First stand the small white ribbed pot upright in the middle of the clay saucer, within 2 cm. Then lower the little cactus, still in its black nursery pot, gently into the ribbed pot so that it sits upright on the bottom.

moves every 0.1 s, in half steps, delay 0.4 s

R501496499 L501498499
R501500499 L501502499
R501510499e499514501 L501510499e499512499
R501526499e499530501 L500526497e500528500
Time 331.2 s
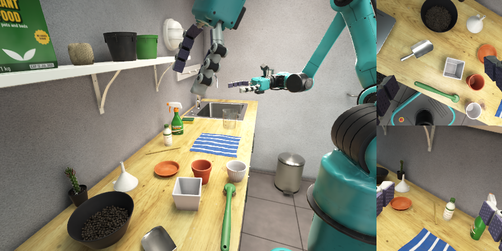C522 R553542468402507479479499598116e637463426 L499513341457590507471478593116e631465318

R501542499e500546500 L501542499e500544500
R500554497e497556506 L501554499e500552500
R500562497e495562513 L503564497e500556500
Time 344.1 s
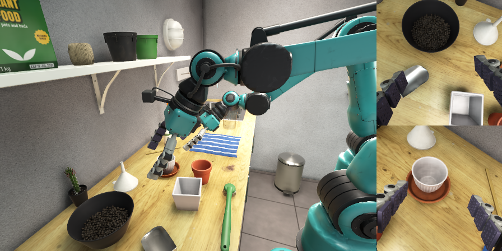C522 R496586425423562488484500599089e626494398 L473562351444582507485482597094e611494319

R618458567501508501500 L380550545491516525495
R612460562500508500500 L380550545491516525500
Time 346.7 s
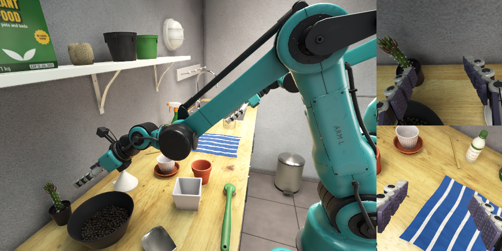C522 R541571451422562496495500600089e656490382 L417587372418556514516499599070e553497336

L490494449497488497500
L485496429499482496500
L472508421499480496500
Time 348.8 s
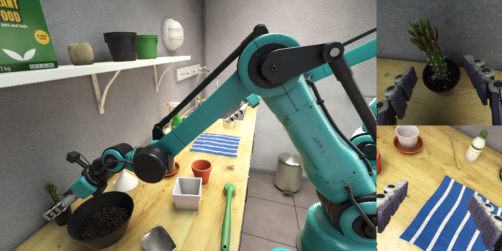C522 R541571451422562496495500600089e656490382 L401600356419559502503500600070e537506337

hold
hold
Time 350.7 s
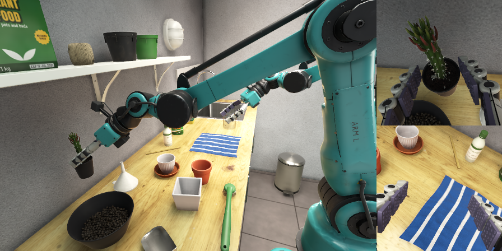C522 R541571451422562496495500600089e656490382 L421568372420559508510500599057e564494334

L609498586500512500500
L609498586500512500500
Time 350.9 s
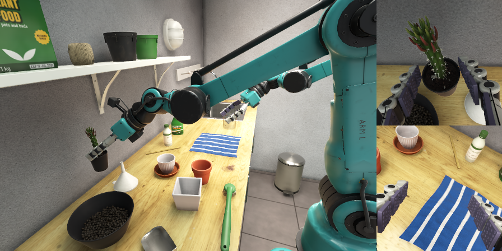C522 R541571451422562496495500600089e656490382 L430567379420559511514500599057e570492333

L609496586500514500500
L611498585501514499500
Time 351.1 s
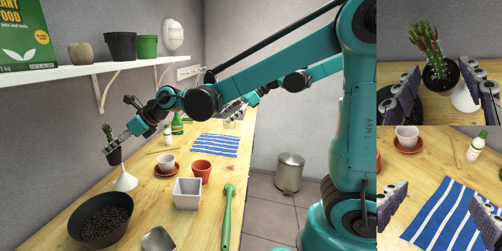C522 R541571451422562496495500600089e656490382 L439567386420559514518501598057e575491332

L608506585501514499500
L603518579501512499500
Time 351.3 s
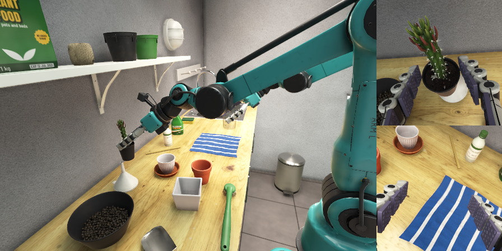C522 R541571451422562496495500600089e656490382 L448567394421559516521501598057e579491330

L579540563500510500500
L554560542500508500500
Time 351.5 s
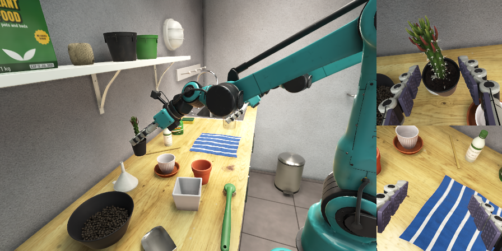C522 R541571451422562496495500600089e656490382 L455567399421559518523501597057e583490329

L529560522
L514548509
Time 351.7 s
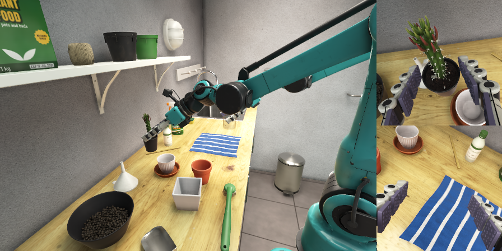C522 R541571451422562496495500600089e656490382 L464568406422559521527500596057e585490327

L506524500
hold
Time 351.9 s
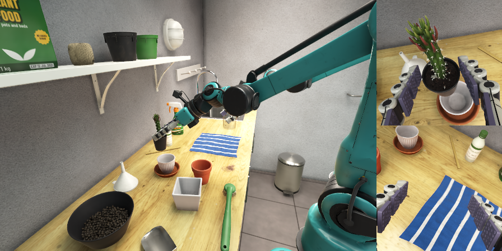C522 R541571451421562496495500600089e656490382 L473572413422558524530501595057e586490327

L501500499
hold
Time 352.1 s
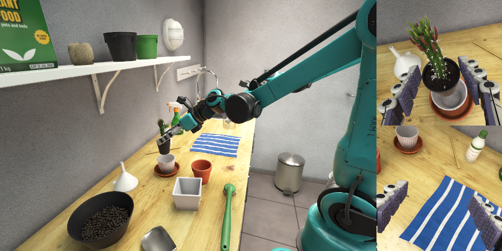C522 R541571451422562496495500600089e656490382 L475577415423558525531501595057e584490329

hold
hold
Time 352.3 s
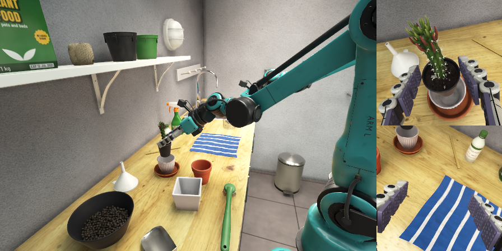C522 R541571451422562496495500600089e656490382 L475579415423558525532501595057e582490331

hold
L500496497
hold
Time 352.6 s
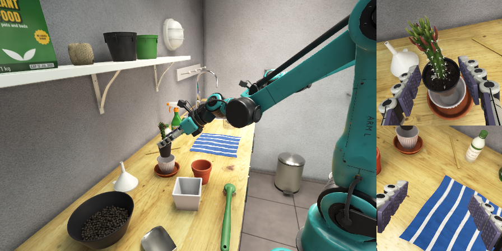C522 R541571451421562496495500600089e656490382 L475580415423559525532500595057e582490331

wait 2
L501508499
L501522499
L501542499
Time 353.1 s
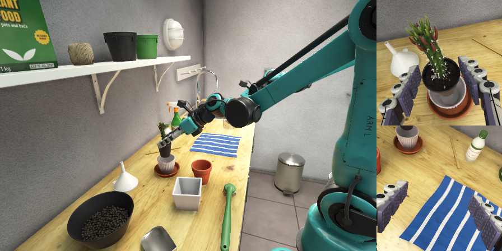C522 R541571451421562496495500600089e656490382 L475580415423559525532500595057e582490331

L503556500
L503558500
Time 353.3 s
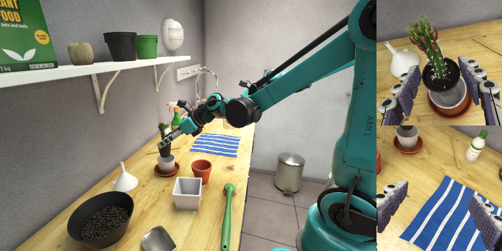C522 R541571451421562496495500600089e656490382 L475580415423559525532500595057e582490331

L504554499
L504542499
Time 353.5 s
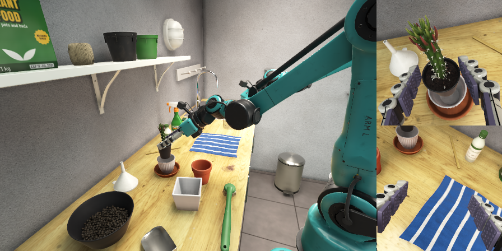C522 R541571451421562496495500600089e656490382 L475582415423559525532500595057e581490332

L503530497
L501518499
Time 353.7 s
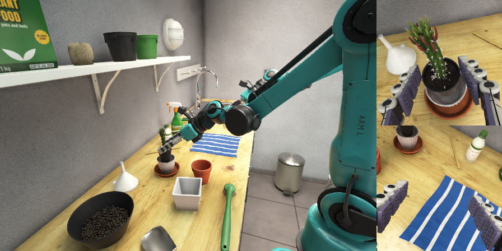C522 R541571451421562496495500600089e656490382 L475587415423558525532500595057e579491335

L501510499
hold
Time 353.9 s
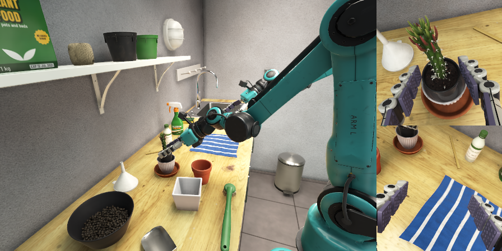C522 R541571451422562496495500600089e656490382 L475592415423558526532500595057e576492338

hold
hold
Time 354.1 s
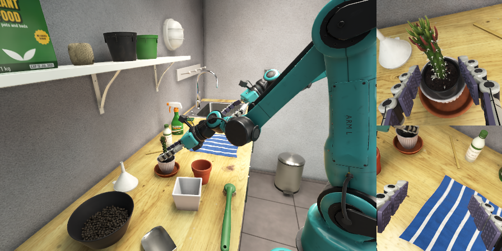C522 R541571451421562496495500600089e656490382 L475595415423558526532500595057e574492341

L501498499500500500510
hold
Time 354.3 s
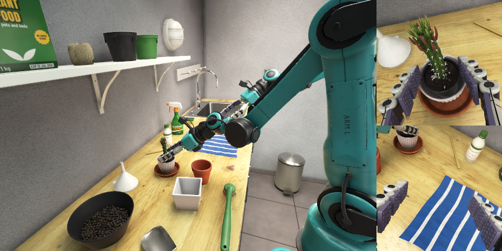C522 R541571451421562496495500600089e656490382 L475596415423559525532500595057e573493342

hold
hold
L504494499
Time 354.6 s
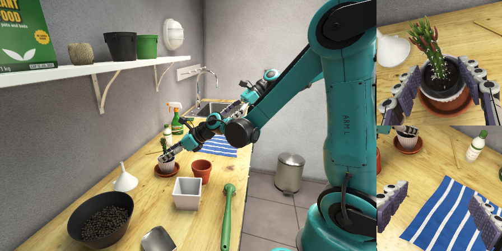C522 R541571451421562496495500600089e656490382 L475596415423559525532500595057e573493342

L510488496500500500503
L520476492500500500509
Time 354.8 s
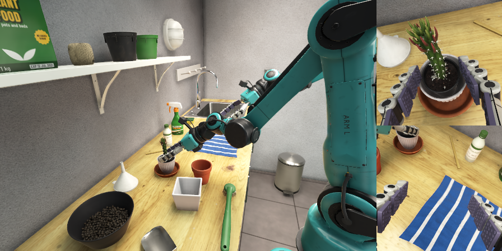C522 R541571451421562496495500600089e656490382 L475596415423559525532500595064e573493342

L537454487
L557432482500500500505
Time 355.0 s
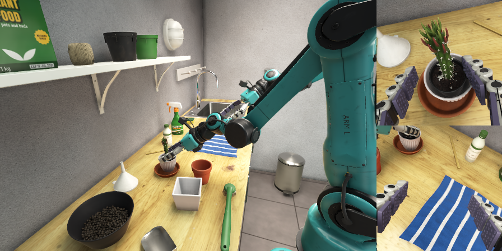C522 R541571451421562496495500600089e656490382 L475596415423559525532500595067e573493342

L571412476
L579400472501500501504
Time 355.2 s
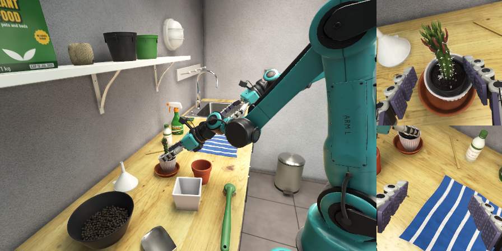C522 R541571451421562496495500600089e656490382 L476595415423559525532500595073e573493341

L577398474
L570406475
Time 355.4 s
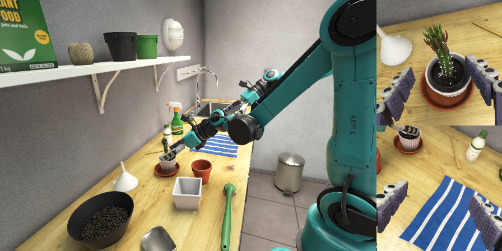C522 R541571451421562496495500600089e656490382 L479592414423559525532500595079e576492338

L554424482
L537446487
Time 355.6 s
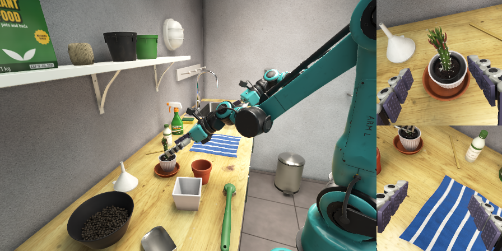C522 R541571451421562496495500600089e656490382 L485584412423559525532500595084e583490331

L520468492
hold
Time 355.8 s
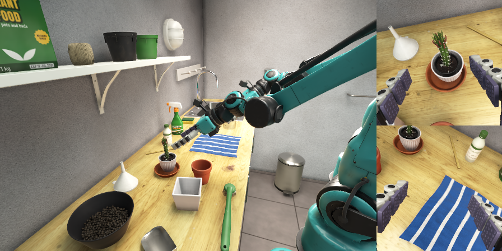C522 R541571451421562496495500600089e656490382 L491576409423559525532500595086e591490320

hold
hold
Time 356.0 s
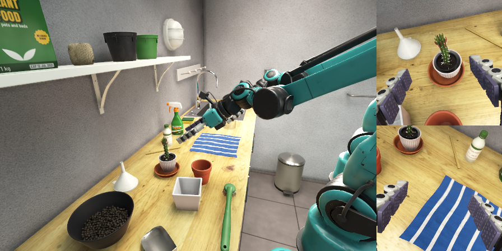C522 R541571451421562496495500600089e656490382 L496570408423559526532500595086e596492312

hold
hold
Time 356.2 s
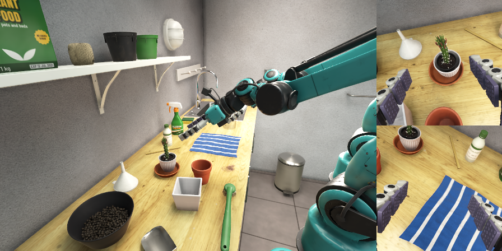C522 R541571451421562496495500600089e656490382 L497568407423559526532500595086e598492308

hold
hold
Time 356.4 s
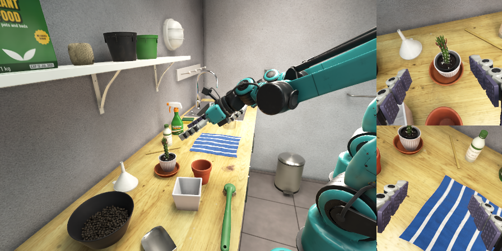C522 R541571451421562496495500600089e656490382 L497568407423559526532500595086e598493308

hold
hold
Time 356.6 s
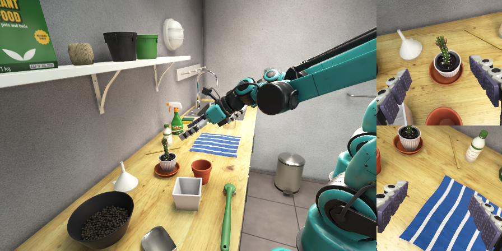C522 R541571451421562496495500600089e656490382 L497568407423559526532500595086e598493308

hold
hold
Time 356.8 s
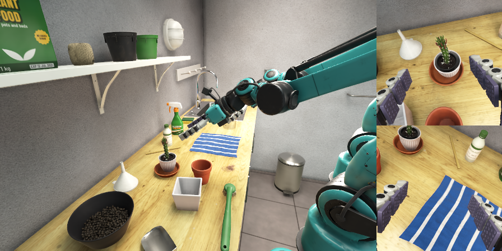C522 R541571451421562496495500600089e656490382 L497568407423559526532500595086e598493308

hold
hold
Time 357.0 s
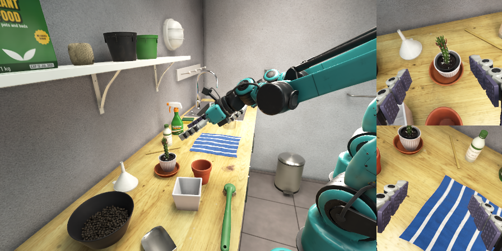C522 R541571451421562496495500600089e656490382 L497568407423559526532500595086e598493308

done
